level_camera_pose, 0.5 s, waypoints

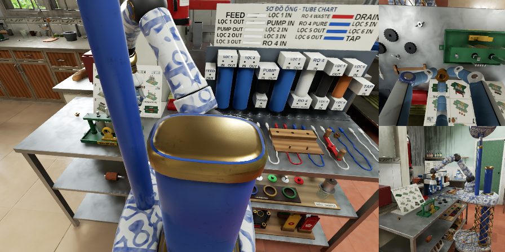R -250 454 802, 1 100 0, -83 1 56, 22, tips 0 -19 146, 17 10 146, -16 9 146. Base. Camera 649, 0 59 80, 100 0 0
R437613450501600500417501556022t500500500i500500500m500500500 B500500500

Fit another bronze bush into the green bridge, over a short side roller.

R414618447500600500410500544007t500510495i487493494m513493493
